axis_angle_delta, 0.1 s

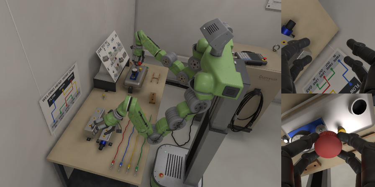R 547 -421 199, -1 1 -100, -39 -92 0, 29, tips 19 -23 145, 18 23 145, -18 23 145, -18 -23 145. L 561 394 251, 60 24 -76, 51 62 60, 64, tips 18 40 147, 18 -40 147, -18 -39 146, -18 39 146. Base. Camera 236 1013 1136, 14 -74 -66, -97 -24 7

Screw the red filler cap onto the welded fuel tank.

right position: -0.2 -5.6 -2.7; rotation: -0.37 -0.12 0.92 1.0; gripper: 1.4; thumb: -0.1 2.1 -0.8; index: 0.0 -2.9 -1.2; middle: 0.0 -2.9 -1.2; ring: 0.0 3.0 -1.3
left position: 0.0 0.0 0.0; rotation: -0.76 0.58 0.29 0.1; gripper: 6.4; thumb: 0.0 0.0 0.0; index: 0.0 0.0 0.0; middle: 0.0 0.0 0.0; ring: 0.0 0.0 0.0
base: 0.0 0.0 0.0
